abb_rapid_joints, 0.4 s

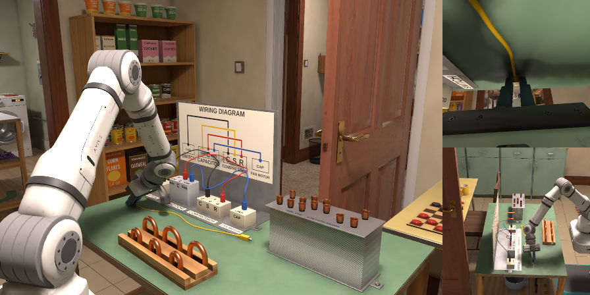R joints -32 41 103 71 45 52, 488 437 836, -14 69 -71, -98 -21 -1, 11. Torso joints 423. Base. Camera -118 -631 1296, 67 70 -23, 72 -69 -1
MoveAbsJ [-31.6,41.0,102.8,71.3,44.5,51.9], vmax, fine, tool0;
g_MoveTo 11.2;
Set_torso [423.3];
Set_base [0.0,0.0,0.0];

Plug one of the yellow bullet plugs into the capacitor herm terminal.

MoveAbsJ [-32.3,38.0,101.0,62.8,46.2,59.2], vmax, fine, tool0;
g_MoveTo 0.3;
Set_base [-0.1,0.0,0.0];
